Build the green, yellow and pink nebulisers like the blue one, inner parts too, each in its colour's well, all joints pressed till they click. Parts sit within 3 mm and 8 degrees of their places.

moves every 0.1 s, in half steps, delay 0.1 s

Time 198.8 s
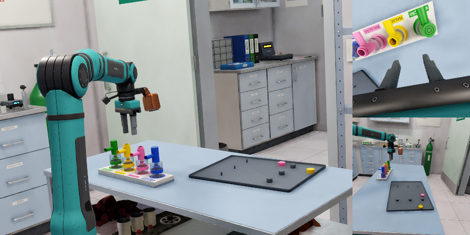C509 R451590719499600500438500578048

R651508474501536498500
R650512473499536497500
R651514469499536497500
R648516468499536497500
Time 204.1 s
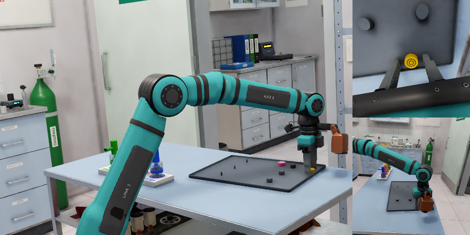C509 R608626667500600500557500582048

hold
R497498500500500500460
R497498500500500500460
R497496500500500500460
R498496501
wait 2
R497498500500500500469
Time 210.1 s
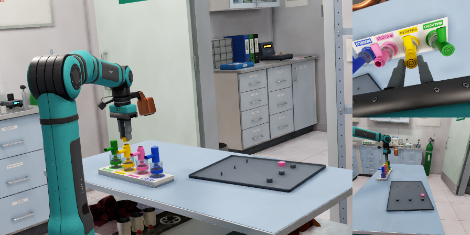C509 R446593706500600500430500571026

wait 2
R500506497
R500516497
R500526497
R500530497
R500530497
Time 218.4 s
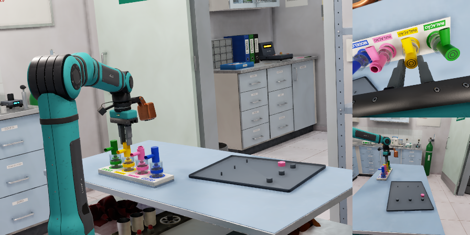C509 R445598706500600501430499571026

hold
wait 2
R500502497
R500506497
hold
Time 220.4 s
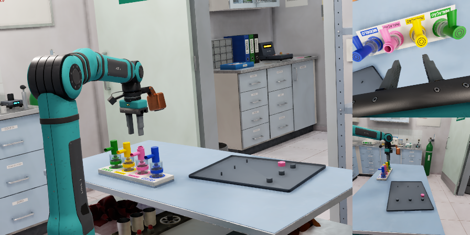C509 R458589706500600501430499571047

R644506485
R644514485
R646520487
R647522485
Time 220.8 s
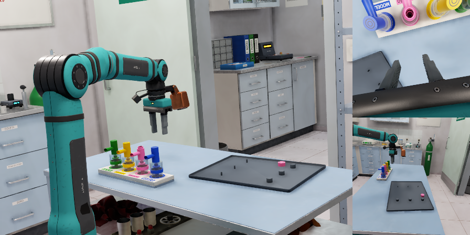C509 R481590704499600501430499571047

R646524487
R646526487
R646526487
R646526487
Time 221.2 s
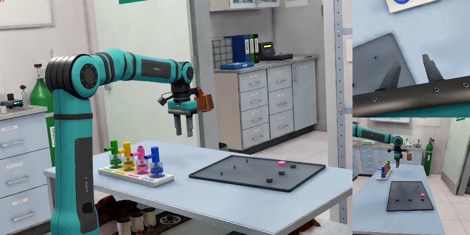C509 R504594702499600501430499571047

R644526485
R644526485
R643526487
R644526488
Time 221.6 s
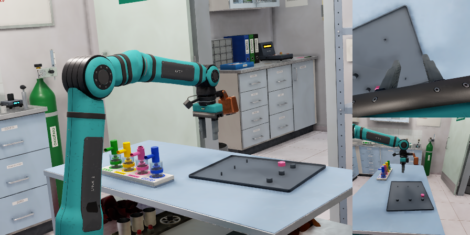C509 R527598700500600501430499571047

R643526487
R643526487
R643526487
R643526487
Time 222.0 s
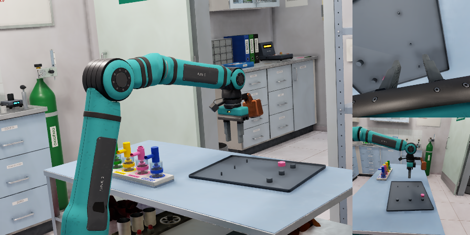C509 R550602698500600501430499571047

R644526488
R641524488
R633524488
R620522490
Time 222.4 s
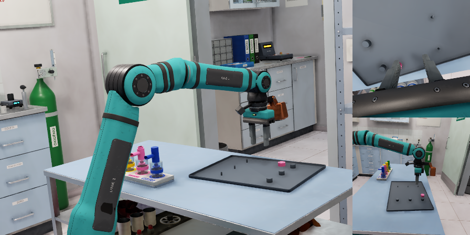C509 R572607697500600501430499571047

R593516491
R566510493
R535504496
R517500497
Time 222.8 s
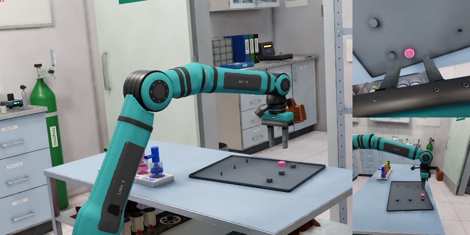C509 R587610695500600501430499571047

hold
hold
hold
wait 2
R496496501
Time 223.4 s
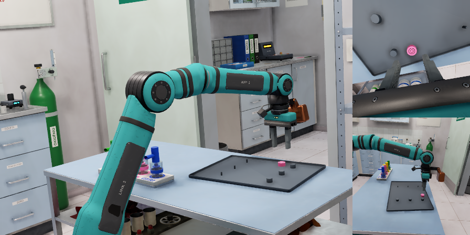C509 R589610695500600501430499571047

R494496503
hold
hold
hold
hold
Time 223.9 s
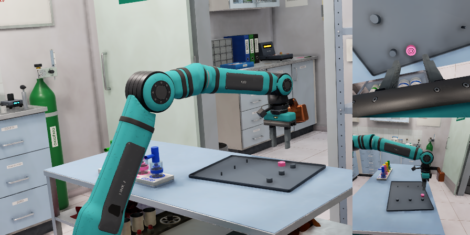C509 R589610695500600501430499571047

R497506500499500501500
R497518500
R497542500
R499560499
R499566499
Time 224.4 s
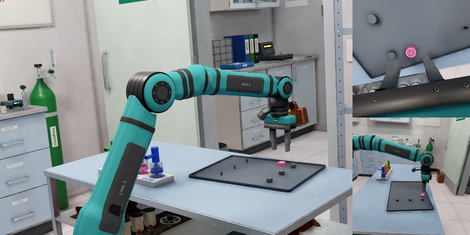C509 R589614696499600500430499571047

R499562499
R497548500
R497534500
hold
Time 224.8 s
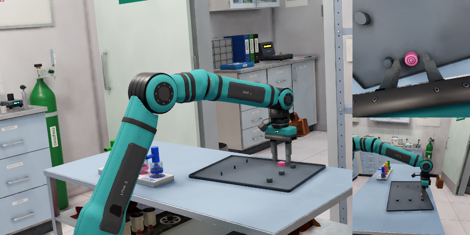C509 R589624695499600500430499571047

hold
hold
R497498500
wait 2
R497496500500500500460
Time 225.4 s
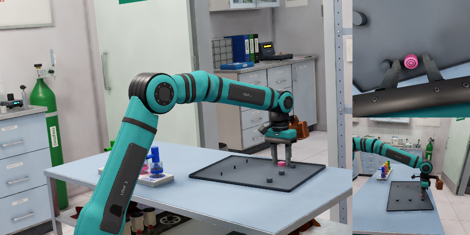C509 R589626696499600500430499571047

R499496499500500500460
R499496499500500500460
R499498499500500500474
hold
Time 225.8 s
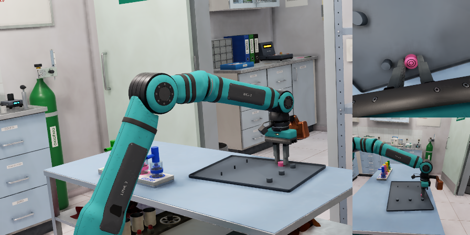C509 R589626695499600500430499571026

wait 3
R497486500
R494474500
R477460500
R455452500
R421448497
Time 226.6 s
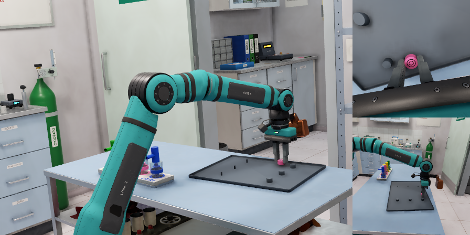C509 R588623695499600500430499571026

R393448497
R371450496
R363454496
R359458498500500500500
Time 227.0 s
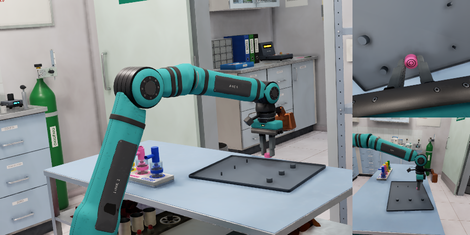C509 R574616695500600500429500571026

R357460496
R356462495
R356464495
R356464495
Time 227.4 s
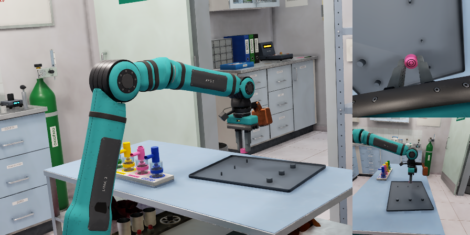C509 R552609695500600500429500571026

R356464495
R356464495
R356466495
R356466495
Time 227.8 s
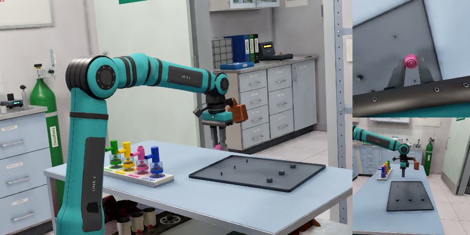C509 R529604694500600500429500571026

R357466496
R357464496
R356466495
R356466495
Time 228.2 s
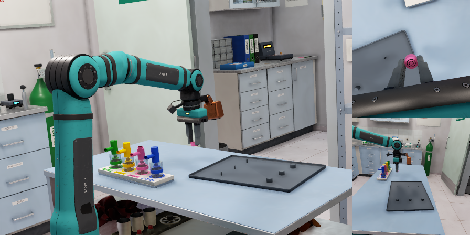C509 R506599694500600500429500571026

R356468495
R356470495
R357472493
R364478495
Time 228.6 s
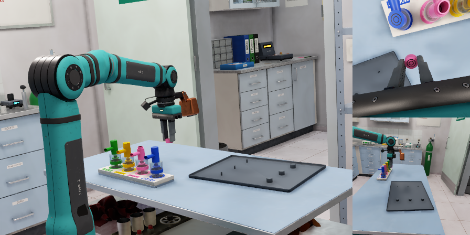C509 R484594693500600500429500571026

R376484495
R405496496
R435504497
R465506499
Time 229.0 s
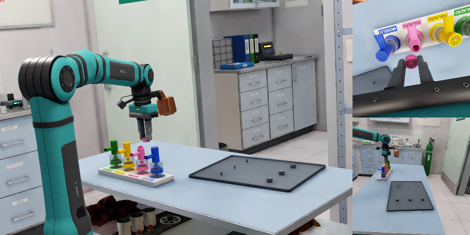C509 R464592692500600500429500571026

hold
R493500499
hold
hold
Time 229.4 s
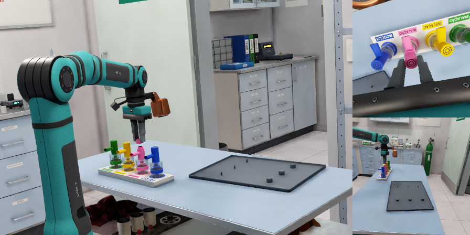C509 R459593693500600500430500571026

hold
hold
R500498497
R501498496
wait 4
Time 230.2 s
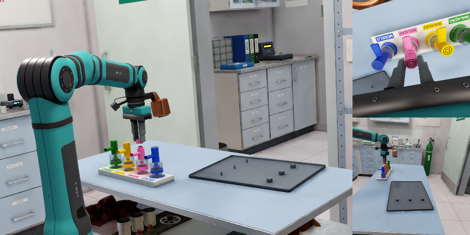C509 R459593692500600500429500571026

R500506497
R500516497
R500526497
R501530499
R501532499
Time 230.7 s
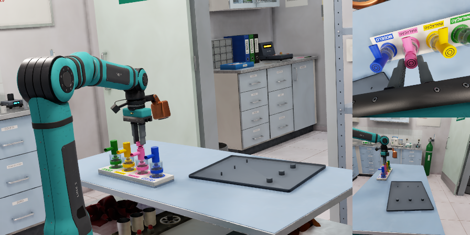C509 R460596692499600500429500571026

R500532497
R500530497
R500536497
R499536499
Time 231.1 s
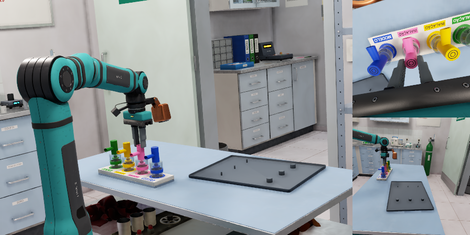C509 R460598692500600501429499571026

R499534499
hold
hold
R500512497
R500500497
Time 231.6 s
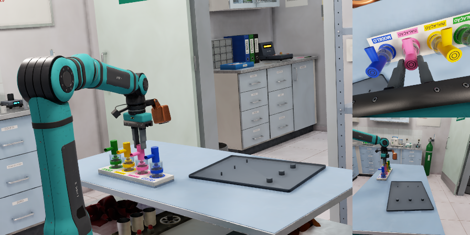C509 R460599692500600501429499571026

R500498497
R500498497499498499514
hold
R499496499
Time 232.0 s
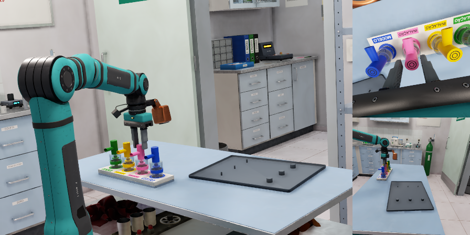C509 R460600692500600500429500571040

hold
hold
hold
hold
R500488497
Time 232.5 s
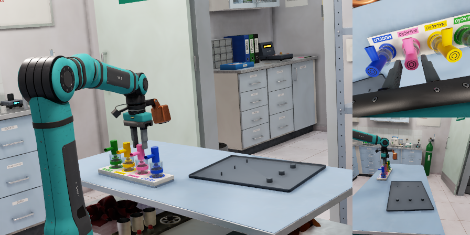C509 R460599692500600500429500570040

R500480497
R500472497
R500472497
R499480499
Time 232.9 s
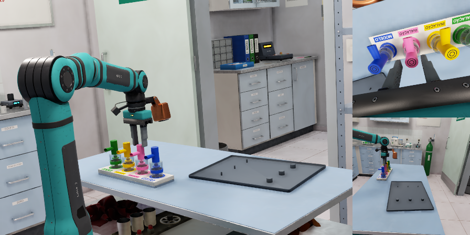C509 R460596692500600500429500570040

R499488499
hold
hold
R500498497500500500472
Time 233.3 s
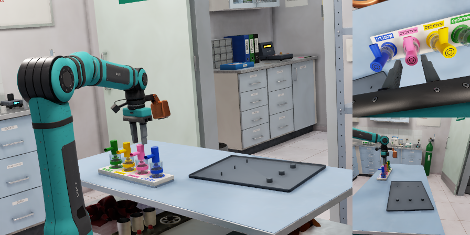C509 R460595692500600500429500570040

hold
hold
hold
hold
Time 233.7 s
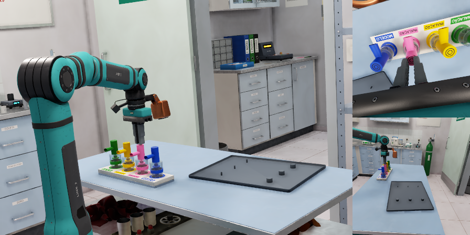C509 R460595692500600500429500570012

hold
R499504499
R499512499
R499520499
R500526497
R500532497
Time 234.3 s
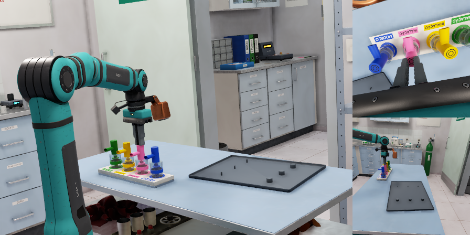C509 R460596692500600500429500570012

R500540497
R500548500
R500554500
R500556500
R500500500500500500500
R500500503
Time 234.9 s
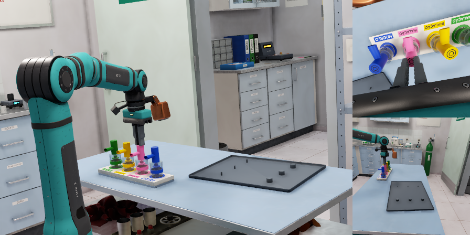C509 R460596692500600501429499570012

hold
R499502499
hold
hold
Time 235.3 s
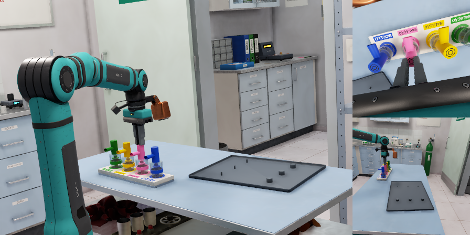C509 R460596693500600501429500570012

R500500497
R500498497
R500496497
R499492496
R499488496500500500530
hold
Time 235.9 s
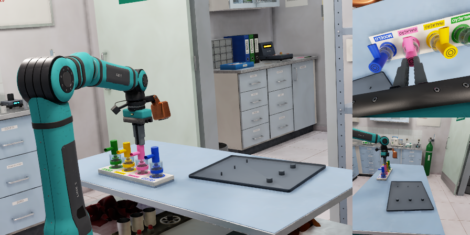C509 R460596692500600501429500570012

hold
hold
hold
R499502499
R499508499
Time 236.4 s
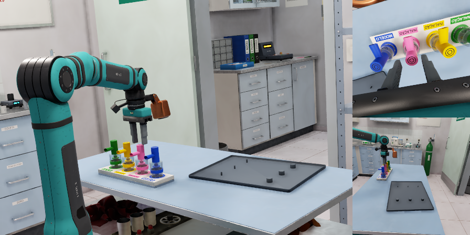C509 R460595692500600501429500570042

R499514499
R500516497
R500512497
hold
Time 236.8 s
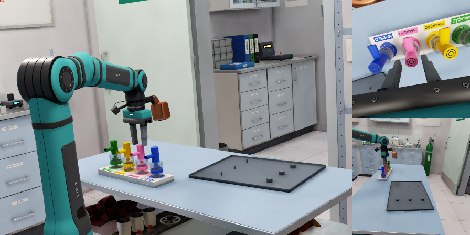C509 R460597692500600501429500570042

hold
hold
R499498499500500500460
R499498499500500500460
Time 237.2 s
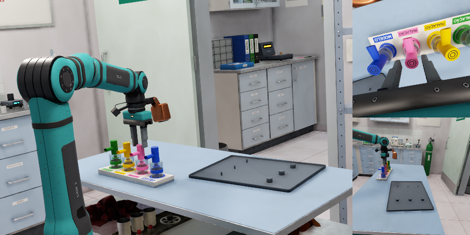C509 R460598692500600501429500570041

R499498499500500500468
R500498497
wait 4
R499492499
R499488499
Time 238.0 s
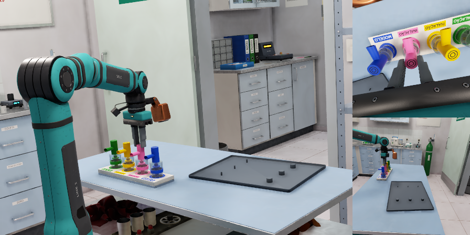C509 R460598692500600501429500570026

hold
R500492497
hold
hold
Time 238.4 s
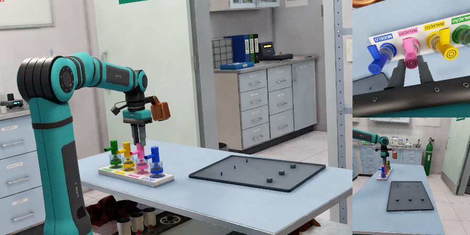C509 R459597692500600500429500570026

hold
R499502499
R499506499
hold
R500504497500500500514
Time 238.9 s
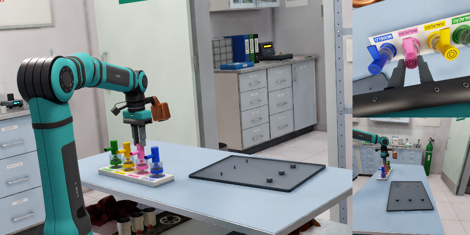C509 R459597692500600500429500570026

hold
hold
hold
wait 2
R500484500
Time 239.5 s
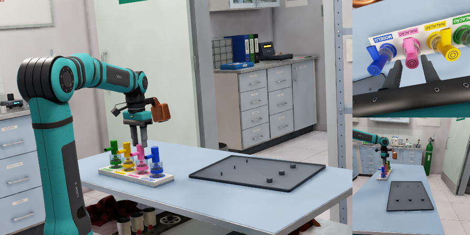C509 R460598692500600500429500570040

R500468500
R499440499
R500412497
R497386497
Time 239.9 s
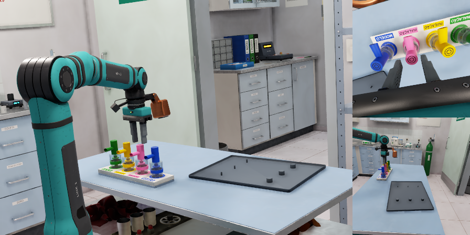C509 R460592692500600500429500570040

R492374497501500499540
R473380493500500500540
R455396488500500500540
R451424487500500500540
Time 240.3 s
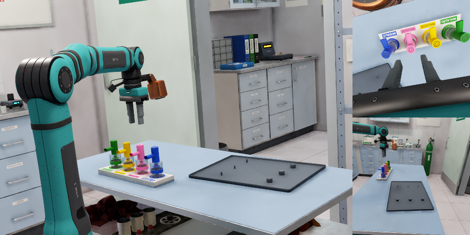C509 R458574692500600501429500570040

R456448490500500500540
R473470493500500500540
R487486496500500500537
hold
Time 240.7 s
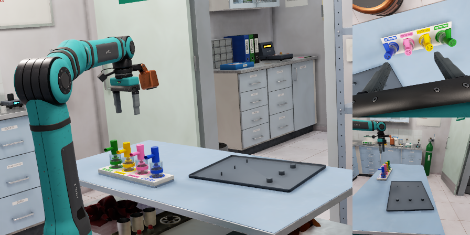C509 R451566691501600501429500570102

hold
hold
hold
hold
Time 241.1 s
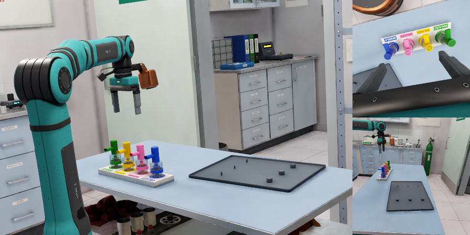C509 R451566691501600501429500570110

hold
hold
hold
hold
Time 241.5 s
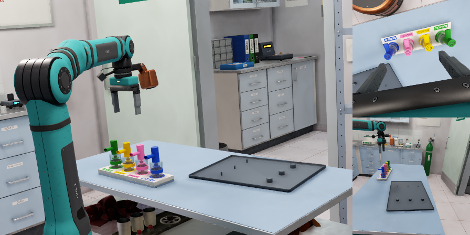C509 R451566691501600501429500570110

done
